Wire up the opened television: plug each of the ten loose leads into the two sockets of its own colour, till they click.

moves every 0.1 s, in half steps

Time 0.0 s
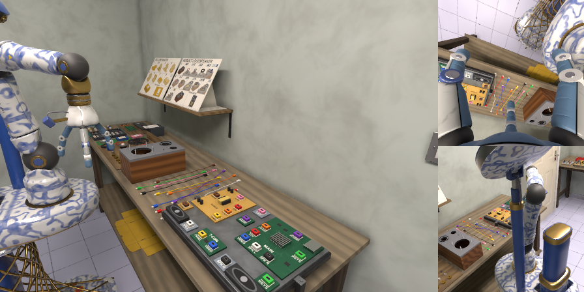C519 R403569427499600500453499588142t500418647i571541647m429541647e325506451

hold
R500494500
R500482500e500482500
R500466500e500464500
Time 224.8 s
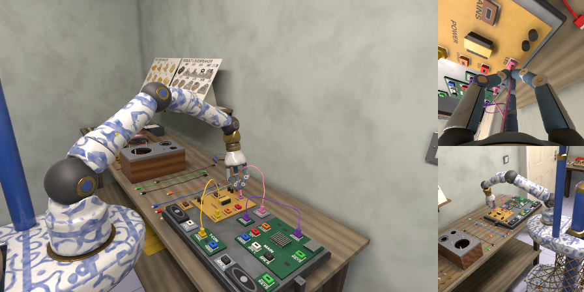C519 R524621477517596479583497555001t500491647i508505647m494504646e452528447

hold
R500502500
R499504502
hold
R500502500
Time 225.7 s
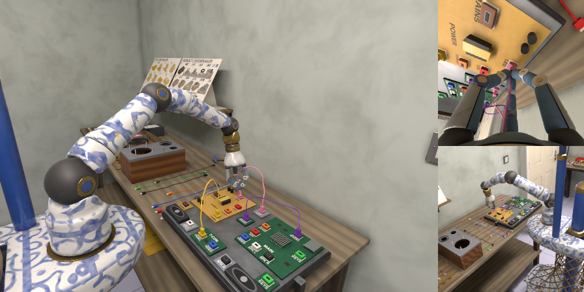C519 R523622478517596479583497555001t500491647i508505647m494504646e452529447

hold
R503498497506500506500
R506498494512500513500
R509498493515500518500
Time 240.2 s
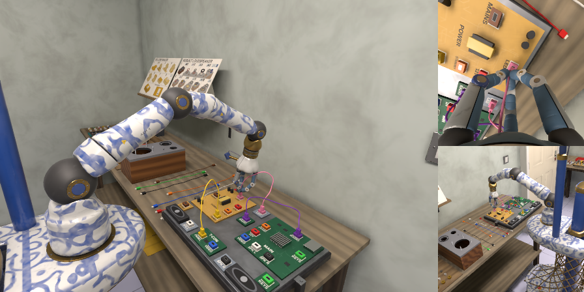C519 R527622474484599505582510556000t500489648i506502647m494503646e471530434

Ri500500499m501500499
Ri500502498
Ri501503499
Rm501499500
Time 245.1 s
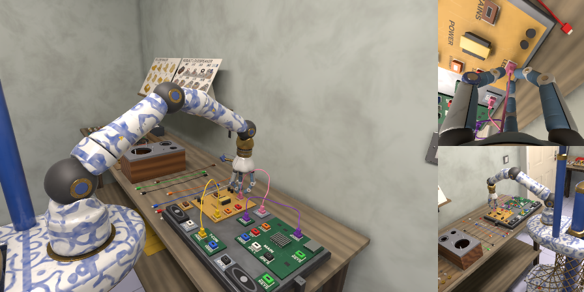C519 R526624475498600500583502555021t500480646i514508645m483510647e465527437

Rt500491500i505503500m495503499
Rt500489501i507504501m496503499
Rt500489501i507504501m495503499
Rt500488501i507504501m494503500
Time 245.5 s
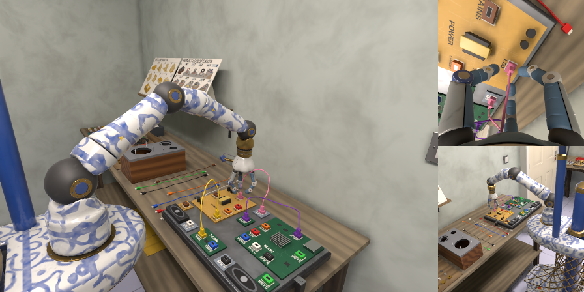C519 R526624475498600500583502555039t500467647i521512646m478513646e465527437

Rt500492500i507504501m494504500
Ri506503501
Rm497502500
R500492500i501501500
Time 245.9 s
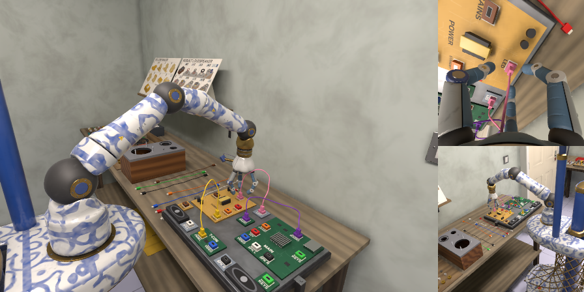C519 R526624475498600500583502555052t500461647i527515647m473516646e465527437

R500474500i501501500
R498454499
R498438499
R500424500
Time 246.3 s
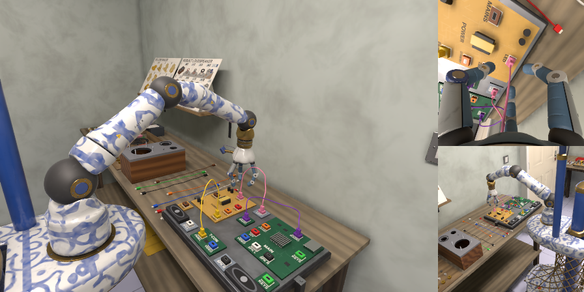C519 R526613475498600500583502555053t500461646i528516647m472516646e463523436

R498410499
R481412506
R446428519
R416452531
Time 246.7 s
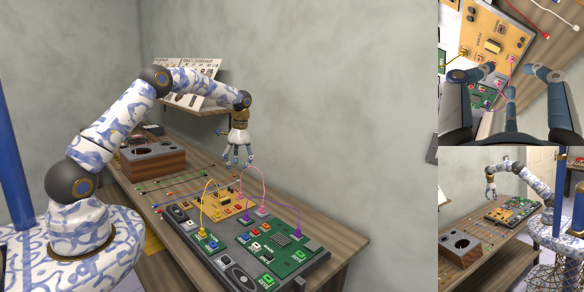C519 R519595478498600500583502555053t500461646i528516647m472516646e457515433

R396476539500500500500
R389494541
R388500540e430470504
R388500540500500500500e435476504
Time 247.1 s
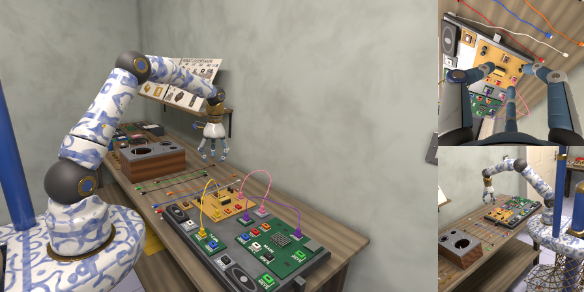C519 R494594487499600500583501555053t500461646i528516647m472516646e441506432

R389500543
R389502543500502500500
R388508540
R393522538
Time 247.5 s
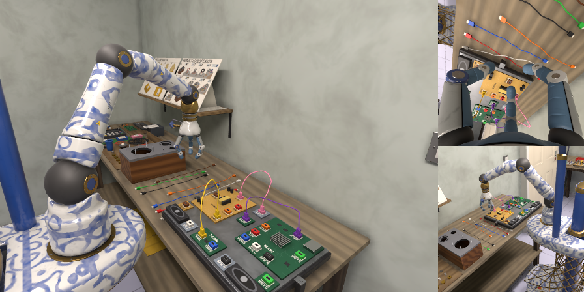C519 R472595495500600500584500555053t500461646i528516647m472516646e429502432

R402544537500500500500
R418568532
R442590524500500500500
R465600513
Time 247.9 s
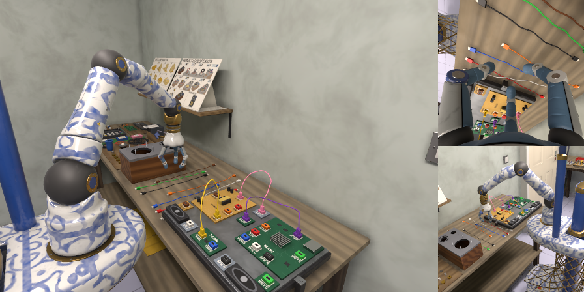C519 R454612501500600500584500554053t500461646i528516647m472516646e423506438

R485596505
R496584501
R500570500
R500556500
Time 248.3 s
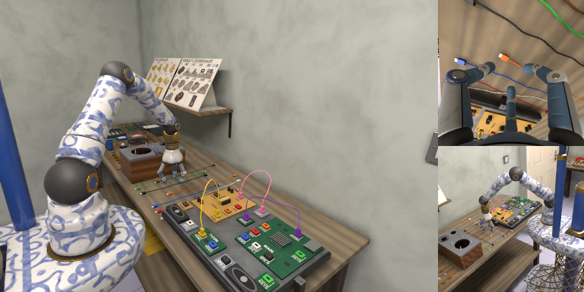C519 R452629502500600500584500554053t500461646i528516647m472516646e424513446

R500544500
R501528498
R500512500
R500502500
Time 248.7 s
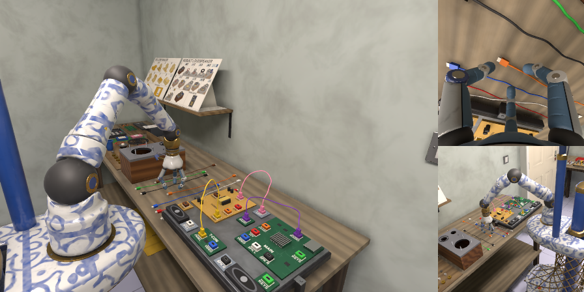C519 R452635502500600500584500554053t500461646i528516647m472516646e425517448

hold
hold
hold
Ri499499500m501499500
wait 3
Ri499500500m501500500
hold
hold
Rm501499500
Ri499499500
hold
hold
R501510503i495497501m505497501
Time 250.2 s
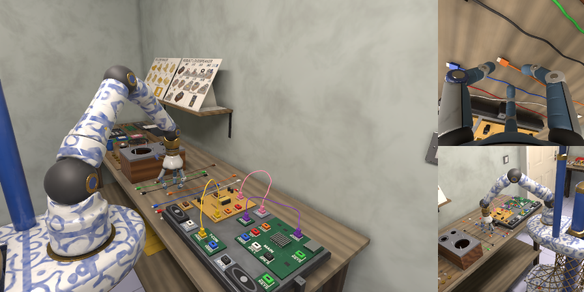C519 R453635502500600500584500554049t500461646i525515647m475515646e425516448

R501520504499502502500
R501524504i495497501m505497501
R503524503499502502500i495497501m505497501
R503522503i495497501m505497501
